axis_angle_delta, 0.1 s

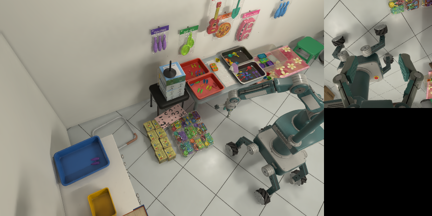R 298 505 901, 0 0 -100, 98 -21 0, 56. Base. Camera -297 1310 2307, 49 -24 -84, -41 -91 2

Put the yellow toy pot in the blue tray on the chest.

position: 0.0 0.0 0.0
base: 0.0 -0.9 0.0
